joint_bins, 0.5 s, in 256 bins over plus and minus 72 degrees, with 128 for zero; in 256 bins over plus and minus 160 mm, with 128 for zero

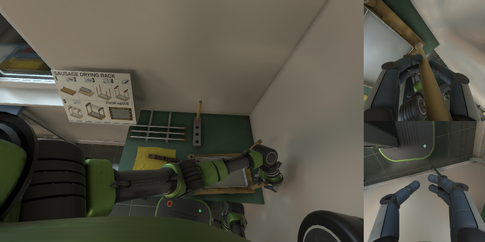R joints 0 -30 78 0 -85 0, 105 -221 750, 7 0 -100, 100 0 7, 16, tips 0 -18 145, 12 16 146, -12 16 146. L joints -60 33 50 49 -68 99, 305 -355 988, -9 -12 -99, -60 -79 15, 11, tips 0 16 144, 12 -12 145, -12 -13 145. Torso joints 835. Base. Camera 97 10 1825, 49 10 -86, 20 -98 0

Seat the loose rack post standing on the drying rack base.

128 128 128 128 128 128 32 128 128 128 128 128 128 128 128 128 128 128 128 128 128 128 93 128 144 129 128 114 129 128 115 129 128 128 128 128
